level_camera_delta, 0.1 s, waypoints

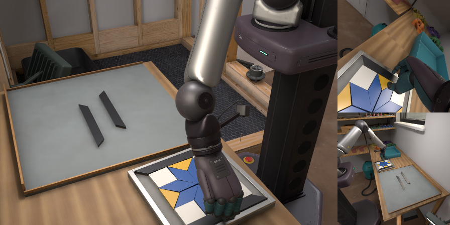R 105 606 534, -6 99 10, 48 12 -87, 16, tips 15 25 125, 15 68 125, 6 43 74, -10 40 66, -22 39 60. Base. Camera 650, 0 57 83, 100 0 0

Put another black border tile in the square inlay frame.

R486500492499500500500t500500500i500501500m500500500r500499500l500500500 B500501500
